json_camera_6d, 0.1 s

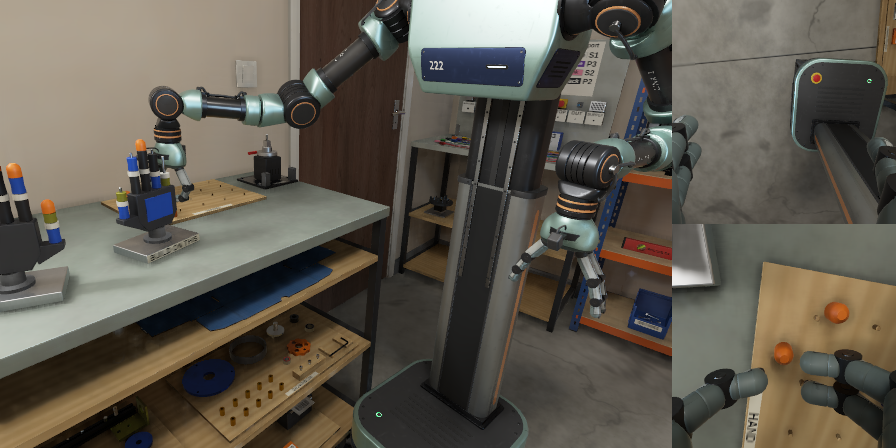R -407 -59 1013, -9 92 38, -88 -25 40, 22, tips 0 -20 129, 12 19 131, -12 19 131. L 401 121 748, -4 93 36, -66 -29 69, 126, tips 0 75 145, 12 -74 147, -12 -74 147. Base. Camera 1226, 4 -93 -36
{"right": {"position": [-0.407, -0.059, 1.013], "rotation": [-0.459, 0.299, -0.837, -0.884, -0.247, 0.397], "gripper": 0.022, "thumb": [0.000, -0.020, 0.129], "index": [0.012, 0.019, 0.131], "middle": [-0.012, 0.019, 0.131]}, "left": {"position": [0.401, 0.121, 0.748], "rotation": [-0.750, 0.211, -0.626, -0.660, -0.292, 0.692], "gripper": 0.126, "thumb": [0.000, 0.075, 0.145], "index": [0.012, -0.074, 0.147], "middle": [-0.012, -0.074, 0.147]}, "base": [0.000, 0.000, 0.000]}

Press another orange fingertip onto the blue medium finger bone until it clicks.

{"right": {"position": [-0.407, -0.060, 1.013], "rotation": [-0.459, 0.299, -0.836, -0.884, -0.247, 0.397], "gripper": 0.022, "thumb": [0.000, -0.020, 0.129], "index": [0.012, 0.019, 0.131], "middle": [-0.012, 0.019, 0.130]}, "left": {"position": [0.401, 0.121, 0.748], "rotation": [-0.750, 0.210, -0.627, -0.660, -0.293, 0.692], "gripper": 0.126, "thumb": [0.000, 0.075, 0.145], "index": [0.012, -0.074, 0.147], "middle": [-0.012, -0.074, 0.147]}, "base": [0.000, 0.000, 0.000]}
